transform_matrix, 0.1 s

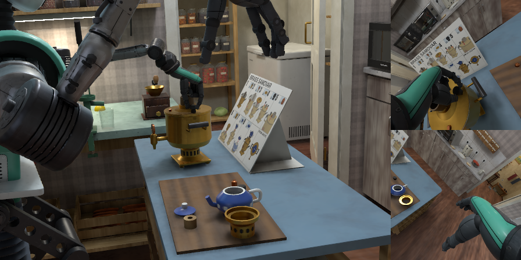R 366 -470 467, 1 0 -100, 100 1 1, 96, tips 15 -12 123, 21 106 124, 4 106 125, -13 107 122, -28 104 102. L 607 280 220, 1 0 -100, -99 12 -1, 2, tips 1 -34 125, 28 -58 125, 6 -44 69, -10 -41 63, -21 -40 56. Base. Camera -4 -1128 546, 39 88 -26, 91 -41 -5
right matrix: -0.009 1.000 0.006 0.366 1.000 0.009 0.002 -0.470 0.002 0.006 -1.000 0.467; gripper: 0.096; thumb: 0.015 -0.012 0.123; index: 0.021 0.106 0.124; middle: 0.004 0.106 0.125; ring: -0.013 0.107 0.122; little: -0.028 0.104 0.102
left matrix: -0.121 -0.993 0.007 0.607 -0.993 0.121 0.001 0.280 -0.002 -0.007 -1.000 0.220; gripper: 0.002; thumb: 0.001 -0.034 0.125; index: 0.028 -0.058 0.125; middle: 0.006 -0.044 0.069; ring: -0.010 -0.041 0.063; little: -0.021 -0.040 0.056
base: 0.000 0.000 0.000

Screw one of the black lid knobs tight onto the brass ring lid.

left matrix: -0.122 -0.993 0.007 0.607 -0.993 0.122 0.000 0.280 -0.001 -0.007 -1.000 0.220; gripper: 0.008; thumb: 0.002 -0.030 0.124; index: 0.028 -0.064 0.125; middle: 0.006 -0.044 0.070; ring: -0.010 -0.041 0.062
